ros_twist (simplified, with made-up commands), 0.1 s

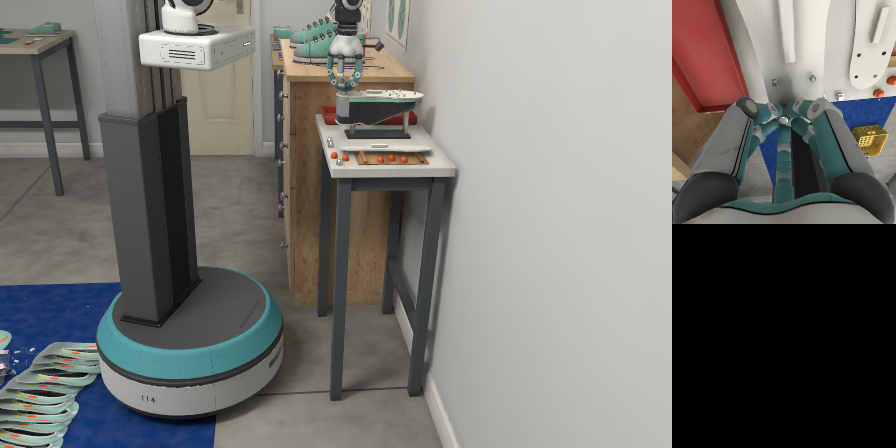R 441 256 974, 0 0 -100, -65 -76 0, 19, tips 0 -17 146, 16 -5 146, 10 14 146, -10 14 146, -16 -5 146. Camera 830 -1531 1379, -20 88 -43, 97 23 3

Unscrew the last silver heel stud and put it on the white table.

twist: {linear: {x: 0.001, y: 0.000, z: -0.010}, angular: {x: 0.00, y: 0.01, z: 1.03}}
gripper: {position: 0.012}
thumb: {thumb_x: 0.000, thumb_y: 0.000, thumb_z: 0.000}
index: {index_x: -0.011, index_y: 0.000, index_z: 0.000}
middle: {middle_x: 0.000, middle_y: 0.000, middle_z: 0.000}
ring: {ring_x: 0.000, ring_y: 0.000, ring_z: 0.000}
little: {little_x: 0.000, little_y: 0.000, little_z: 0.000}
